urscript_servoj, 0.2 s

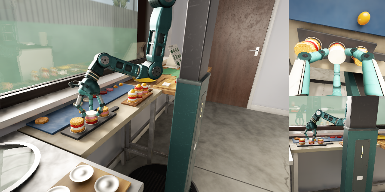R joints -56 -1 111 12 -72 163, 263 306 62, 0 0 -100, -29 -96 0, 48, tips 0 -32 152, 28 16 152, -28 16 152. Torso joints 763. Base. Camera -292 851 426, 43 -83 -35, -88 -47 4
servoj([-0.9690, -0.0164, 1.9365, 0.2088, -1.2486, 2.8400])
rq_move(172)
set_thumb([0.000, -0.032, 0.152])
set_index([0.028, 0.016, 0.152])
set_middle([-0.028, 0.016, 0.152])
set_torso([0.763])
set_base([0.000, 0.000, 0.0000])

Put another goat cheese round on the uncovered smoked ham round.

servoj([-0.9714, -0.0168, 1.9366, 0.2016, -1.2462, 2.8507])
rq_move(169)
set_thumb([0.000, -0.033, 0.152])
set_index([0.029, 0.017, 0.152])
set_middle([-0.029, 0.017, 0.152])
set_base([0.000, 0.000, 0.0003])
